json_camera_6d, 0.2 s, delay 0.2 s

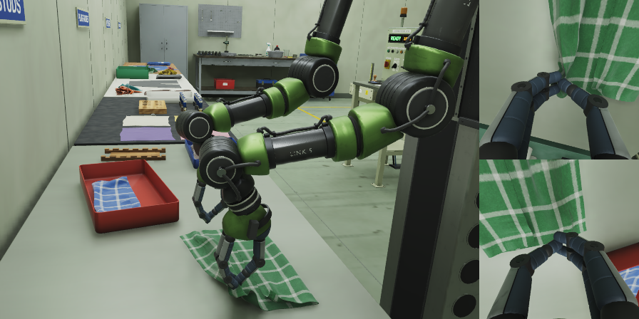R -81 142 1057, -18 95 24, -95 -11 -30, 0, tips 0 -3 143, 12 1 145, -12 0 145. L -7 224 794, -18 95 24, 95 11 30, 0, tips 0 7 146, 12 -5 146, -12 -5 147. Base. Camera 1316, 4 -96 -29
{"right": {"position": [-0.081, 0.142, 1.057], "rotation": [0.257, 0.286, -0.923, -0.949, -0.108, -0.297], "gripper": 0.000, "thumb": [0.000, -0.003, 0.143], "index": [0.012, 0.001, 0.145], "middle": [-0.012, 0.000, 0.145]}, "left": {"position": [-0.007, 0.224, 0.794], "rotation": [-0.260, -0.283, 0.923, 0.948, 0.107, 0.299], "gripper": 0.000, "thumb": [0.000, 0.007, 0.146], "index": [0.012, -0.005, 0.146], "middle": [-0.012, -0.005, 0.147]}, "base": [0.000, 0.000, 0.000]}

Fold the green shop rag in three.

{"right": {"position": [-0.085, 0.144, 1.053], "rotation": [0.275, 0.285, -0.918, -0.946, -0.093, -0.312], "gripper": 0.028, "thumb": [0.000, -0.028, 0.146], "index": [0.012, 0.021, 0.147], "middle": [-0.012, 0.025, 0.147]}, "left": {"position": [-0.008, 0.224, 0.794], "rotation": [-0.259, -0.283, 0.924, 0.948, 0.107, 0.299], "gripper": 0.001, "thumb": [0.000, -0.017, 0.132], "index": [0.012, 0.012, 0.137], "middle": [-0.012, 0.013, 0.137]}, "base": [0.000, 0.000, 0.000]}
